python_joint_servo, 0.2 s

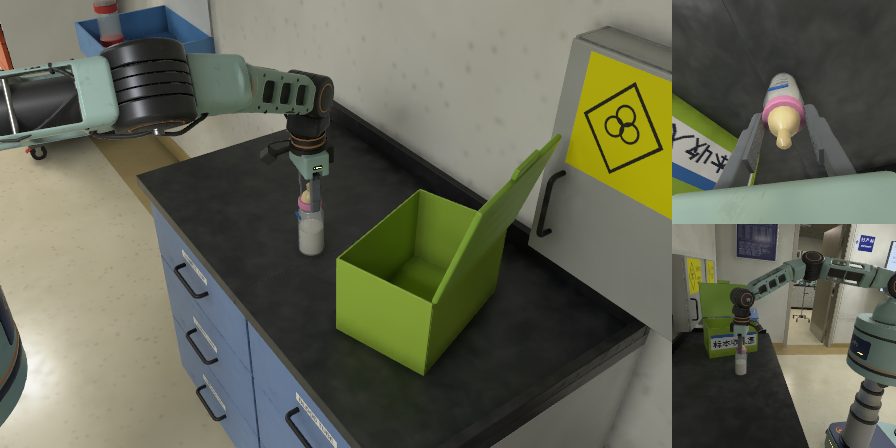R joints 27 81 56 65 114 -64 -140, 724 -16 110, 1 0 -100, 19 98 0, 44. Torso joints 260. Camera 159 -929 847, 46 66 -59, 83 -56 0
arm.servo_j([0.473, 1.416, 0.982, 1.132, 1.995, -1.119, -2.437])
arm.gripper.move(0.044)
torso.move(0.260)

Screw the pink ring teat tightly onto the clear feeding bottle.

arm.servo_j([0.469, 1.426, 0.978, 1.127, 1.989, -1.111, -2.437])
arm.gripper.move(0.034)
